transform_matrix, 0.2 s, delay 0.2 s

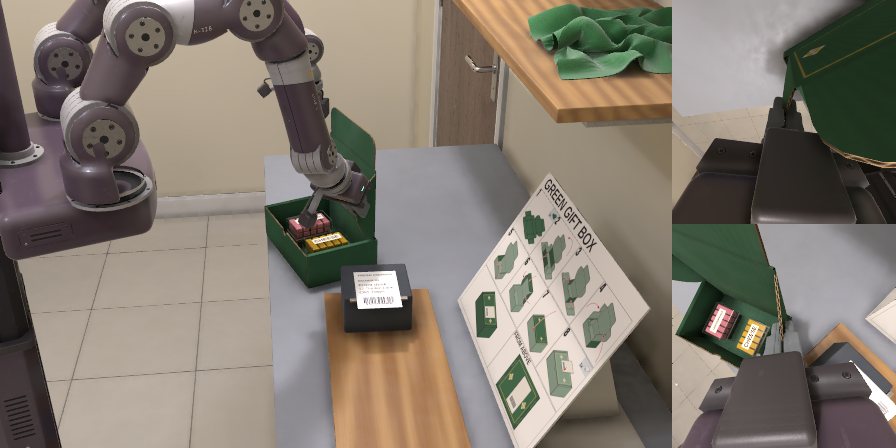R 517 -126 1022, 54 37 -75, 57 -82 1, 6. L 519 143 1035, -1 0 -100, -62 -79 1, 6. Base. Camera -74 -1398 1768, 34 80 -49, 92 -40 -2
right matrix: 0.618 0.567 0.545 0.517 0.433 -0.824 0.366 -0.126 0.656 0.010 -0.754 1.022; gripper: 0.006
left matrix: 0.788 -0.616 -0.013 0.519 -0.616 -0.788 -0.002 0.143 -0.009 0.009 -1.000 1.035; gripper: 0.006
base: 0.000 0.000 0.000

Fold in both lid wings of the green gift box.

right matrix: 0.729 -0.004 0.685 0.503 -0.005 -1.000 0.000 -0.093 0.685 -0.003 -0.729 1.021; gripper: 0.000
left matrix: 1.000 -0.015 0.019 0.503 -0.015 -1.000 -0.009 0.112 0.019 0.009 -1.000 1.032; gripper: 0.000
